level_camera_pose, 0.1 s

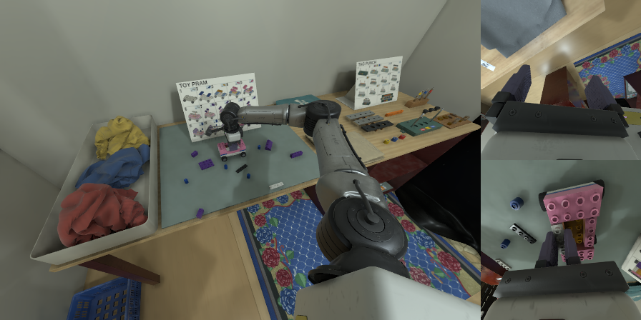R -37 517 569, 1 100 0, -30 0 95, 15. L -354 286 -420, 0 100 0, 36 0 93, 94. Head -69 47. Camera 593, 0 73 68, 100 0 0
R491629392501600500470500595015 L411572145500600500536500593094 E500500

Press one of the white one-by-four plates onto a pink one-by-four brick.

R491629392501600500470500595007 L412572145
